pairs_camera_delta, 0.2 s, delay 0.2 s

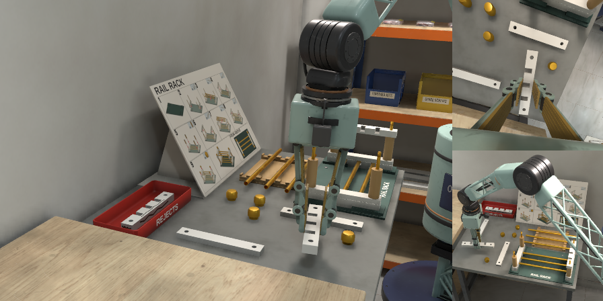R 172 136 993, -4 95 31, 97 10 -20, 27. Base. Camera 1316, 3 -95 -32

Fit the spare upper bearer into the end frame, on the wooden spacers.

position x=+34 y=-71 z=+45 rotation rx=-0.2 ry=+30.9 rz=+9.9 grip=-12 | base forward=+0 left=+0 turn_left=+0.0
